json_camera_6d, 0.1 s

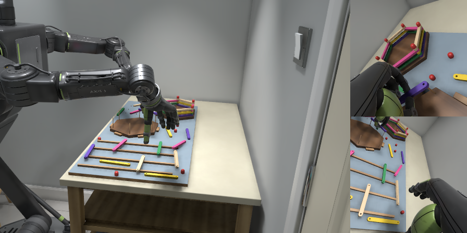R -57 48 987, -3 92 40, 44 -35 83, 96, tips 15 -12 123, 21 106 124, 4 106 125, -13 107 122, -28 104 102. L -118 -13 1491, -1 91 40, -56 33 -76, 1, tips 18 -34 106, 19 -57 108, 6 -44 67, -10 -41 61, -21 -40 55. Base. Camera 557, 5 -94 -34
{"right": {"position": [-0.057, 0.048, 0.987], "rotation": [-0.898, -0.195, 0.394, 0.439, -0.346, 0.829], "gripper": 0.096, "thumb": [0.015, -0.012, 0.123], "index": [0.021, 0.106, 0.124], "middle": [0.004, 0.106, 0.125], "ring": [-0.013, 0.107, 0.122], "little": [-0.028, 0.104, 0.102]}, "left": {"position": [-0.118, -0.013, 1.491], "rotation": [0.830, 0.236, -0.505, -0.557, 0.328, -0.763], "gripper": 0.001, "thumb": [0.018, -0.034, 0.106], "index": [0.019, -0.057, 0.108], "middle": [0.006, -0.044, 0.067], "ring": [-0.010, -0.041, 0.061], "little": [-0.021, -0.040, 0.055]}, "base": [0.000, 0.000, 0.000]}

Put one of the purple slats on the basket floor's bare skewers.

{"right": {"position": [-0.057, 0.049, 0.987], "rotation": [-0.898, -0.195, 0.394, 0.439, -0.346, 0.829], "gripper": 0.096, "thumb": [0.015, -0.012, 0.123], "index": [0.021, 0.106, 0.124], "middle": [0.004, 0.106, 0.125], "ring": [-0.013, 0.107, 0.122], "little": [-0.028, 0.104, 0.102]}, "left": {"position": [-0.119, -0.004, 1.494], "rotation": [0.826, 0.233, -0.514, -0.564, 0.331, -0.756], "gripper": 0.000, "thumb": [0.018, -0.036, 0.105], "index": [0.019, -0.053, 0.106], "middle": [0.006, -0.044, 0.067], "ring": [-0.010, -0.041, 0.061], "little": [-0.021, -0.041, 0.055]}, "base": [0.000, 0.000, 0.000]}
